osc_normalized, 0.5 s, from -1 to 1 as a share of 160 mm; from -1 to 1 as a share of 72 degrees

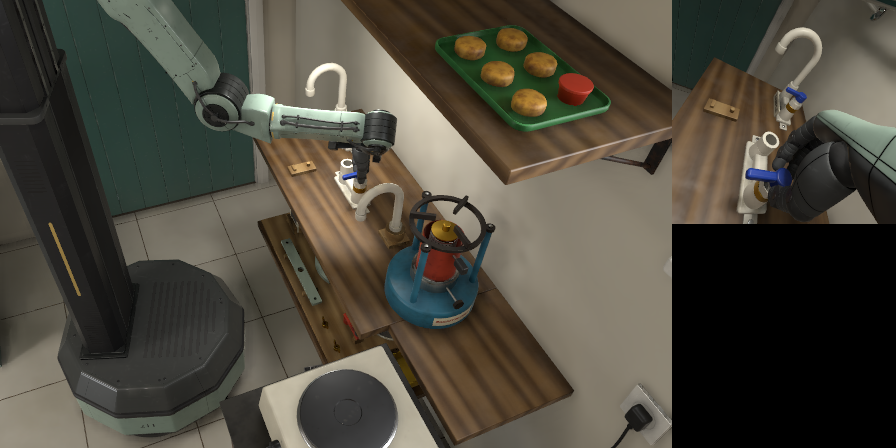R 621 -10 867, 1 0 -100, 11 99 0, 19, tips 20 38 149, 31 76 150, 7 76 150, -14 52 67. Base. Camera 396 -1163 1899, 10 68 -72, 99 -9 5

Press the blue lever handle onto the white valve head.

[0.033, -0.078, 0.240, 0.000, 0.000, -0.014, 0.24, -0.001, -0.091, 0.001, -0.004, 0.090, 0.002, 0.000, 0.089, 0.003, 0.000, -0.018, 0.052, 0.000, 0.000, 0.000]
